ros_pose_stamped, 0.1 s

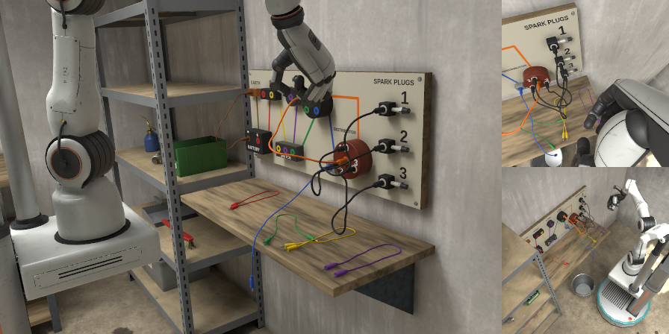R 501 -210 1188, -5 61 -79, 72 -53 -45, 7, tips 24 46 154, 25 88 157, 9 62 105, -14 57 94, -30 56 84. Base. Camera -118 -1049 1315, 49 83 -26, 85 -52 -7
pose: {position: {x: 0.5011, y: -0.2105, z: 1.1876}, orientation: {x: -0.868, y: -0.376, z: -0.105, w: 0.305}}
gripper: {position: 0.0073}
thumb: {thumb_x: 0.0244, thumb_y: 0.0461, thumb_z: 0.1544}
index: {index_x: 0.0248, index_y: 0.0878, index_z: 0.1569}
middle: {middle_x: 0.0092, middle_y: 0.0615, middle_z: 0.1046}
ring: {ring_x: -0.0141, ring_y: 0.0573, ring_z: 0.0937}
little: {little_x: -0.0302, little_y: 0.0557, little_z: 0.0842}
base: {forward: 0.0000, left: 0.0000, turn_left: 0.000}

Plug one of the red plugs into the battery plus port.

pose: {position: {x: 0.4832, y: -0.1868, z: 1.1866}, orientation: {x: -0.831, y: -0.449, z: -0.094, w: 0.316}}
gripper: {position: 0.0077}
thumb: {thumb_x: 0.0239, thumb_y: 0.0460, thumb_z: 0.1546}
index: {index_x: 0.0247, index_y: 0.0880, index_z: 0.1566}
middle: {middle_x: 0.0091, middle_y: 0.0619, middle_z: 0.1049}
ring: {ring_x: -0.0142, ring_y: 0.0574, ring_z: 0.0939}
little: {little_x: -0.0300, little_y: 0.0553, little_z: 0.0837}
